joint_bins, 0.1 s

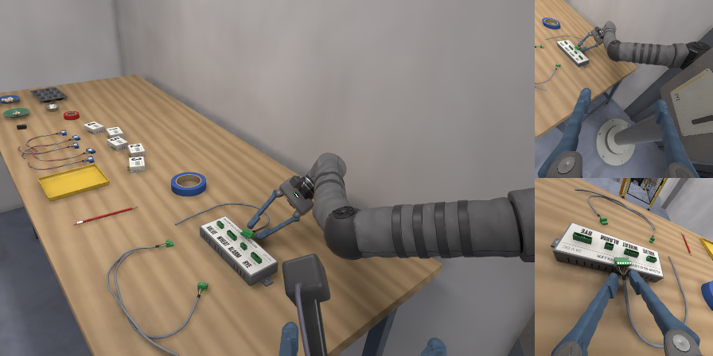R joints 68 0 93 79 40 -148 89, 610 -456 35, 62 55 -56, 78 -39 48, 21. L joints 56 43 -23 126 -94 102 -36, 358 77 350, -15 -83 -53, -97 2 24, 124. Camera 398 337 680, 20 -84 -51, -96 -27 6

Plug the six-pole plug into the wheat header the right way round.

128 128 128 128 128 129 128 44 128 128 128 128 128 128 128 255
